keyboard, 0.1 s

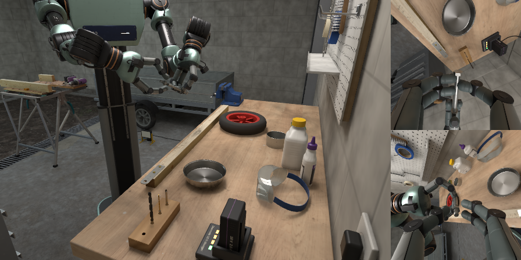R -101 164 788, 77 48 42, -26 84 -49, 20, tips 0 -19 145, 12 18 146, -12 18 147. L -48 204 815, -25 81 -53, 60 -30 -74, 1, tips 0 11 129, 12 -7 130, -12 -7 130. Camera 1390, 0 38 92, 100 0 0

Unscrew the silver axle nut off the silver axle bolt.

R> i10 e6 j5 L> x1
